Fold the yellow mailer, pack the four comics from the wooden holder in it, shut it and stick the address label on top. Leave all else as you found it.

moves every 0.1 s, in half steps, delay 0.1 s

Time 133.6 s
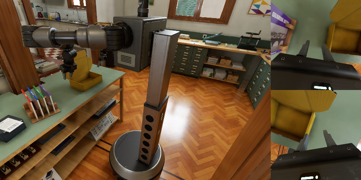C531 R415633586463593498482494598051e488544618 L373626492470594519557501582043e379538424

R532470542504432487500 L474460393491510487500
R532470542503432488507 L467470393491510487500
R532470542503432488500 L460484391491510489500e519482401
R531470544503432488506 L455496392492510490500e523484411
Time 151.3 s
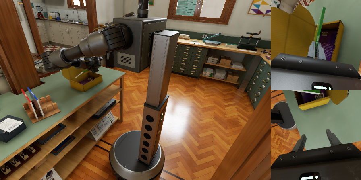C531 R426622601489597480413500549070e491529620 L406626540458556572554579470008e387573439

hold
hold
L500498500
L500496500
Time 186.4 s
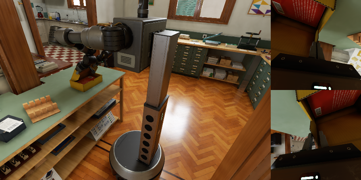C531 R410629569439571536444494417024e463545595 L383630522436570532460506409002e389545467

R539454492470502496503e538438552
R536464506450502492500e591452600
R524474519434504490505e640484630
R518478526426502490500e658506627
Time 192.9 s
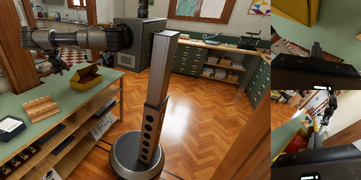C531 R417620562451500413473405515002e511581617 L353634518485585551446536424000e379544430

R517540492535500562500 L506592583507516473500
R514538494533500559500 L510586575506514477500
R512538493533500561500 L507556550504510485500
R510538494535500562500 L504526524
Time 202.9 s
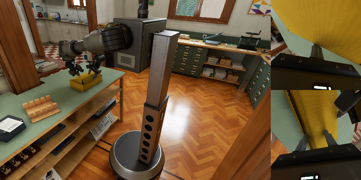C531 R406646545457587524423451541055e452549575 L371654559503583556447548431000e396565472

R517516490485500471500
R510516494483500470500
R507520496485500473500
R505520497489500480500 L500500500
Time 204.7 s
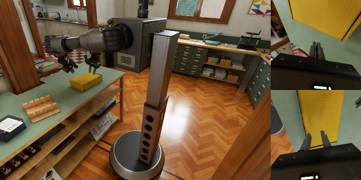C531 R404639551471596506408471524026e458538588 L362638544497579562452553430004e383554445

R465476559499442512489 L470462392523476500505
R467474559500442515500 L471462388523476500500
R467476557501442513489 L475464389523478500500
R467476559500442515500e531484538 L482470387523478500500
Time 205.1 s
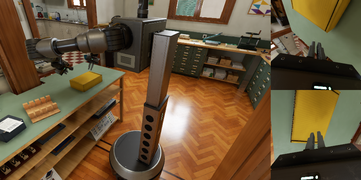C531 R398635562464593494408463489004e465535598 L356631524487569571463563432008e381555417

R469478554499446512500 L490478387523478500500
R479484538499464510500 L501486384523476498500
L508494382523476500504
L514496381523478500500e550510381
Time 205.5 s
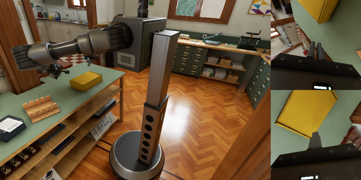C531 R392631570461590482418457463000e468533602 L355627503476558578473573437008e388557392

L515496380523478500506
L515496380523478500500
L513498379523476500500
L514498381522476502500
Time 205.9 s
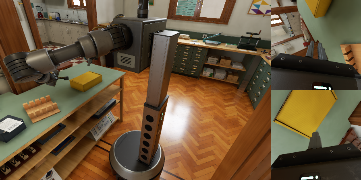C531 R392631570461590482418457463000e468533602 L357626480464547581482581445014e398558372

L515498380523476500503
L514498381523478500500
L513498379523478500500
L513498379522476502500
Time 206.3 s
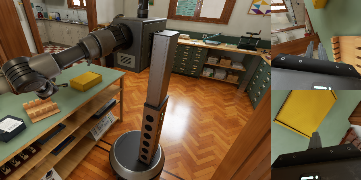C531 R393631570461590482418457463000e468533602 L360625458451535580489588454017e410556358

L515498378524476503503
L513498379524476503500
L511502377523476500500
L501506378523476500500
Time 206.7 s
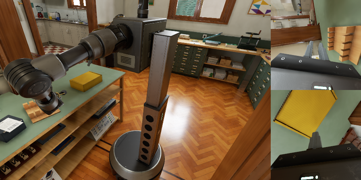C531 R393631570461590482418457463000e468533602 L362624435439523576495594467020e417555351

L492512379522478502503e509520498
L481518381522478502500
L474520383522476502500
L470524382523476500500e522554502
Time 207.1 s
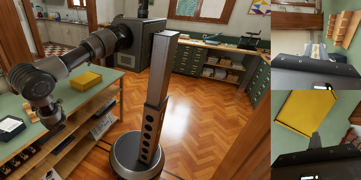C531 R393631570461590482418457463000e468534602 L360626412428513568499598480023e419559351

L470524382523476500503e531564500
L472524378522476502500e542568499
L474524385522476502500e545570502
L482518414516482500500e537554500
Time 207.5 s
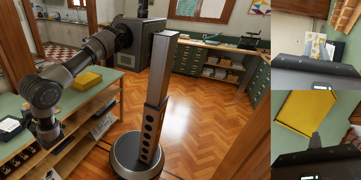C531 R393631570461590482418457463000e468533602 L355629390419503558500600494026e426570351

L491512450508488500500e525532501
L497506482
L499504496
hold
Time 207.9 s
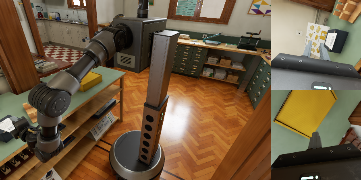C531 R392631570461590482418457463000e468533602 L353631381415500553500600500026e429574351

hold
hold
L496536505
L491570510e529582531
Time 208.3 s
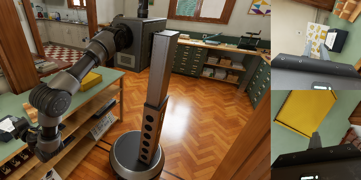C531 R392631570461590482418457463000e468533602 L353632381415500553500600499026e429576352

L486592515e541612549
L480584513e540608557
L470564519501498498500e521586560
L463544523e504562553
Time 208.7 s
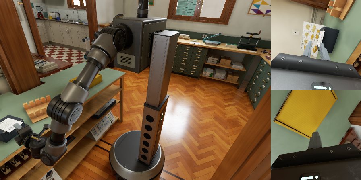C531 R392631570461590482418457463000e468533602 L349648384415500553500600500026e435596362

L458520526
L460508524
L473502515
hold
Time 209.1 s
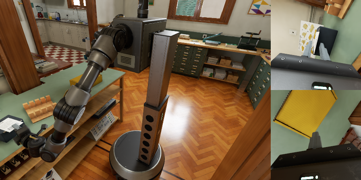C531 R392631570461590482418457463000e468533602 L342651388415500552500600500026e433600368

L500500500
L502498501500500500474
hold
L500500500
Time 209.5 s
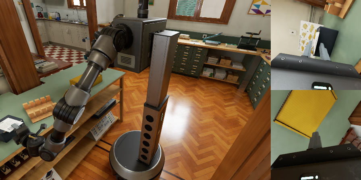C531 R393631570461590482418457463000e468533602 L342651388415500552500600500014e433600368

hold
hold
hold
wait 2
L514494495
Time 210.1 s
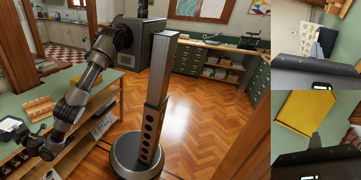C531 R393631570461590482418457463000e468533602 L342651388415500552500600500000e433600368

L527484491
L550466485
L561446482501500498500e517416417
L566432487499502496500e516394411
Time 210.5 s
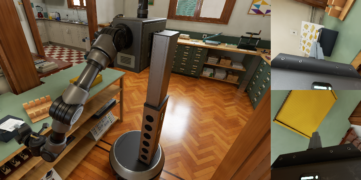C531 R392631570461590482418457463000e468533602 L349646386415501552501600500000e435590358

L562426501498504493500e509388422
L551438535496506493500e498404446
L538456566496506493500
L527474597496504493500
